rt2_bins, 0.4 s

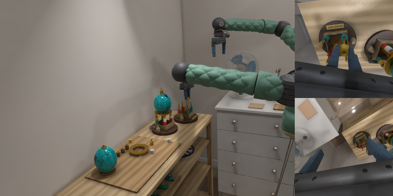R 727 -145 1328, 0 0 -100, 0 100 0, 110. L 897 24 1016, 0 0 -100, 2 100 0, 21. Base. Camera -373 1497 1644, 73 -62 -30, -67 -74 -9

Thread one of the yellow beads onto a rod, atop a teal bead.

0 128 128 128 128 128 128 0 129 129 121 128 128 128 221 128 128 128
